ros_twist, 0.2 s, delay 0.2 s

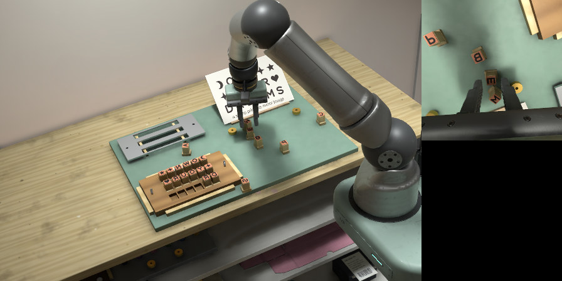R 174 -446 78, 0 0 -100, 94 -35 0, 30. Base. Camera 726 836 1107, -25 -75 -61, -91 40 -12

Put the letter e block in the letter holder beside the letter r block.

twist: {linear: {x: 0.000, y: 0.000, z: 0.000}, angular: {x: 0.00, y: 0.00, z: 0.00}}
gripper: {position: 0.030}
cmd_vel: {linear: {x: 0.000, y: 0.000}, angular: {z: 0.00}}
